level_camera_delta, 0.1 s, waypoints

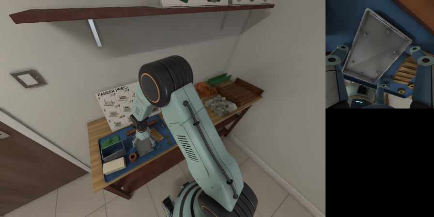R -121 689 363, 0 100 0, 86 0 50, 125, tips 0 -76 146, 58 37 147, -57 34 147. Base. Camera 712, 0 71 70, 100 0 0

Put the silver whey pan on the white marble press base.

R500500500500500501483t500513503i491490502m509492502 B500500500
